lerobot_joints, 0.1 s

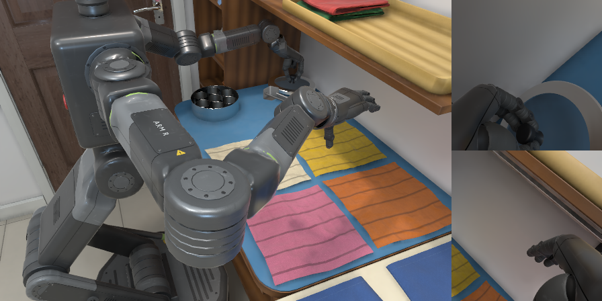R joints 90 85 -95 128 -144 28 -124, 478 -280 1022, 47 17 -86, 81 29 50, 96, tips 15 -12 123, 21 106 124, 4 106 125, -13 107 122, -28 104 102. L joints 56 25 -31 54 38 -61 2, 678 303 834, 0 1 -100, -100 9 0, 7, tips 15 -36 123, 24 -59 125, 6 -56 124, -10 -42 56, -22 -41 51. Torso joints 292. Base. Camera 6 -822 1470, 26 75 -61, 94 -35 -3
{"right_j1.pos": 90.1, "right_j2.pos": 84.8, "right_j3.pos": -94.6, "right_j4.pos": 127.6, "right_j5.pos": -144.2, "right_j6.pos": 28.5, "right_j7.pos": -124.5, "right_grip.pos": 100, "right_thumb_x.pos": 14.9, "right_thumb_y.pos": -12.0, "right_thumb_z.pos": 123.1, "right_index_x.pos": 21.1, "right_index_y.pos": 105.6, "right_index_z.pos": 124.2, "right_middle_x.pos": 4.0, "right_middle_y.pos": 106.3, "right_middle_z.pos": 125.3, "right_ring_x.pos": -12.5, "right_ring_y.pos": 106.7, "right_ring_z.pos": 121.6, "right_little_x.pos": -28.1, "right_little_y.pos": 104.4, "right_little_z.pos": 102.2, "left_j1.pos": 55.6, "left_j2.pos": 25.0, "left_j3.pos": -30.8, "left_j4.pos": 53.9, "left_j5.pos": 37.6, "left_j6.pos": -60.6, "left_j7.pos": 2.3, "left_grip.pos": 7, "left_thumb_x.pos": 15.1, "left_thumb_y.pos": -35.9, "left_thumb_z.pos": 123.4, "left_index_x.pos": 24.4, "left_index_y.pos": -59.4, "left_index_z.pos": 124.9, "left_middle_x.pos": 5.5, "left_middle_y.pos": -55.7, "left_middle_z.pos": 124.4, "left_ring_x.pos": -10.1, "left_ring_y.pos": -42.1, "left_ring_z.pos": 56.3, "left_little_x.pos": -21.8, "left_little_y.pos": -41.4, "left_little_z.pos": 51.1, "t1.pos": 292.4, "forward.pos": 0.0, "left.pos": 0.0, "turn_left.pos": 0.0}

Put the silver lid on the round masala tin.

{"right_j1.pos": 90.1, "right_j2.pos": 84.8, "right_j3.pos": -94.6, "right_j4.pos": 127.6, "right_j5.pos": -144.3, "right_j6.pos": 28.5, "right_j7.pos": -124.4, "right_grip.pos": 100, "right_thumb_x.pos": 14.9, "right_thumb_y.pos": -12.0, "right_thumb_z.pos": 123.1, "right_index_x.pos": 21.1, "right_index_y.pos": 105.6, "right_index_z.pos": 124.3, "right_middle_x.pos": 3.9, "right_middle_y.pos": 106.3, "right_middle_z.pos": 125.3, "right_ring_x.pos": -12.6, "right_ring_y.pos": 106.7, "right_ring_z.pos": 121.6, "right_little_x.pos": -28.2, "right_little_y.pos": 104.3, "right_little_z.pos": 102.2, "left_j1.pos": 54.4, "left_j2.pos": 27.0, "left_j3.pos": -30.1, "left_j4.pos": 59.3, "left_j5.pos": 38.4, "left_j6.pos": -63.9, "left_j7.pos": 3.6, "left_grip.pos": 0, "left_thumb_x.pos": 16.4, "left_thumb_y.pos": -53.8, "left_thumb_z.pos": 116.7, "left_index_x.pos": 21.9, "left_index_y.pos": -48.4, "left_index_z.pos": 120.9, "left_middle_x.pos": 5.4, "left_middle_y.pos": -47.7, "left_middle_z.pos": 120.4, "left_ring_x.pos": -10.5, "left_ring_y.pos": -41.6, "left_ring_z.pos": 56.8, "left_little_x.pos": -21.4, "left_little_y.pos": -41.4, "left_little_z.pos": 51.0, "t1.pos": 292.5, "forward.pos": -0.1, "left.pos": 0.0, "turn_left.pos": 0.0}
